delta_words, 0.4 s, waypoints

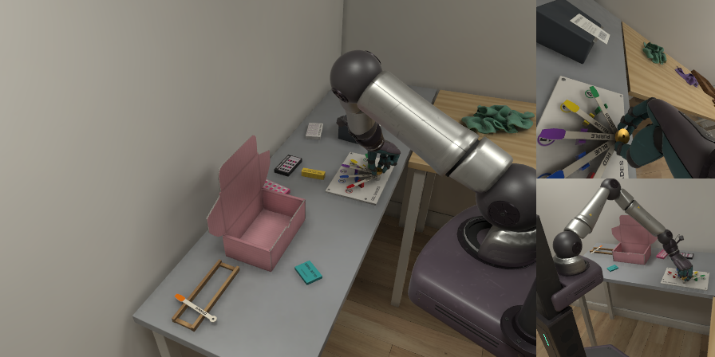R 303 795 1106, 0 100 0, 79 0 61, 16, tips 16 30 124, 25 61 125, 5 61 124, -9 40 60, -21 39 54. Base. Camera 840, -3 59 81, 100 5 0

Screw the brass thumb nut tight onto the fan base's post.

R left 1 near 1 cw 19 close 15t504534485i496482493m500485493r499501497l500501498 B500500500
